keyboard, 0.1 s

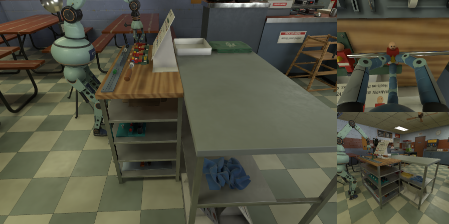R -249 391 1636, 0 100 4, 47 -4 88, 14, tips 0 -15 146, 13 8 146, -13 8 146. Base. Camera 1332, 0 56 83, 100 0 0

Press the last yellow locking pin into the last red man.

> r3 k1 thumb 0 2 0 index -1 -1 1 middle 2 -1 0
